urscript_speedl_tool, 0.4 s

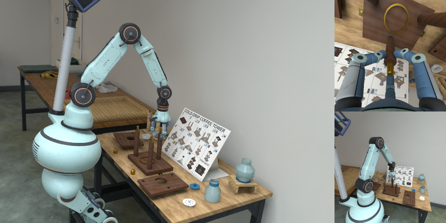R 24 676 1707, 0 100 0, -32 0 95, 20, tips 0 -18 145, 16 8 146, -15 9 146. Base. Camera 839, 3 30 95, 100 -9 0

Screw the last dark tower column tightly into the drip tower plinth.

speedl(in_tool([0.001, 0.001, 0.001, 0.01, -0.01, 2.24]), a=5)
rq_move(213)
set_thumb([0.000, 0.003, -0.003])
set_index([-0.003, -0.001, -0.004])
set_middle([0.001, -0.001, -0.004])
set_base([0.000, 0.000, 0.000])
